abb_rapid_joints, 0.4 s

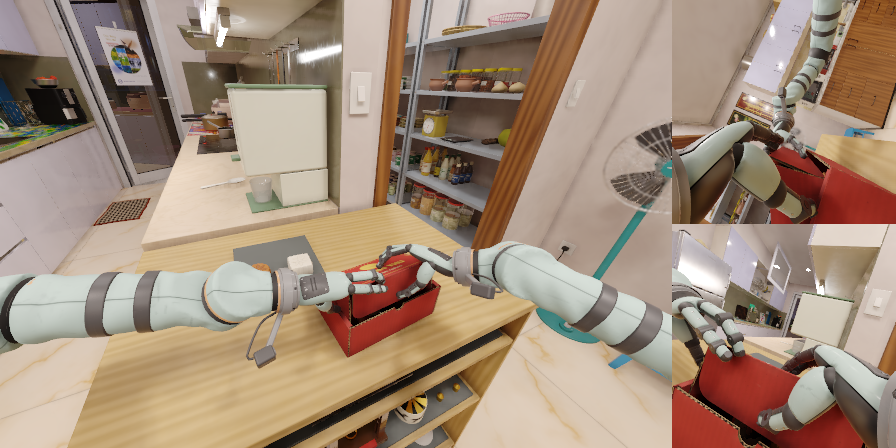R joints 62 70 -38 104 115 -36 17, 589 -133 111, 4 66 -75, 79 43 43, 54, tips 13 7 104, 18 71 105, 3 76 105. L joints 100 57 -84 111 -20 -2 93, 535 -59 117, 41 -58 -70, 6 79 -61, 81, tips 13 4 103, 17 -89 104, 3 -89 105. Torso joints 141. Base. Camera 233 -5 435, 87 -5 -49, -5 -100 1
T_ROB_R: MoveAbsJ [62.2,69.6,-38.1,104.3,114.6,-36.2,17.0], vmax, fine, tool0;
T_ROB_R: g_MoveTo 53.8;
T_ROB_R: Set_thumb [12.9,7.5,104.5];
T_ROB_R: Set_index [17.7,71.4,105.2];
T_ROB_R: Set_middle [3.1,76.4,105.2];
T_ROB_L: MoveAbsJ [99.9,57.3,-83.7,110.6,-20.5,-2.0,92.5], vmax, fine, tool0;
T_ROB_L: g_MoveTo 80.6;
T_ROB_L: Set_thumb [13.0,4.1,103.0];
T_ROB_L: Set_index [17.5,-89.1,104.2];
T_ROB_L: Set_middle [3.4,-89.3,105.1];
Set_torso [141.3];
Set_base [0.0,0.0,0.0];

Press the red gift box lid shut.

T_ROB_R: MoveAbsJ [66.5,72.9,-44.5,107.9,105.3,-34.4,33.5], vmax, fine, tool0;
T_ROB_R: g_MoveTo 44.7;
T_ROB_R: Set_thumb [10.9,6.6,104.5];
T_ROB_R: Set_index [17.7,73.0,105.4];
T_ROB_R: Set_middle [4.1,72.3,105.2];
T_ROB_L: MoveAbsJ [98.6,56.9,-82.7,110.3,-20.8,-2.1,92.4], vmax, fine, tool0;
T_ROB_L: g_MoveTo 80.0;
T_ROB_L: Set_thumb [17.3,6.0,102.9];
T_ROB_L: Set_index [17.4,-89.2,104.4];
T_ROB_L: Set_middle [3.2,-88.6,105.1];
Set_base [0.0,0.1,0.0];
